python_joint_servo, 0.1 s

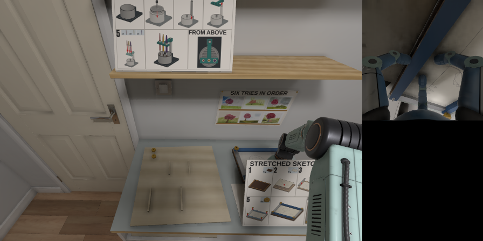R joints 26 54 81 2 41 -28, 510 -263 24, -2 0 -100, 100 0 -2, 48, tips 0 -33 133, 28 16 133, -28 16 133. Torso joints 307. Base. Camera 55 211 771, 78 1 -63, 1 -100 0
arm.servo_j([0.455, 0.942, 1.417, 0.043, 0.719, -0.491])
arm.gripper.move(0.048)
arm.move_thumb(0.000, -0.033, 0.133)
arm.move_index(0.028, 0.016, 0.133)
arm.move_middle(-0.028, 0.016, 0.133)
torso.move(0.307)
base.move(0.000, 0.000, 0.000)

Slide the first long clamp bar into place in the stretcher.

arm.servo_j([0.449, 0.960, 1.375, 0.047, 0.735, -0.486])
arm.move_thumb(0.000, -0.032, 0.132)
arm.move_middle(-0.027, 0.016, 0.133)
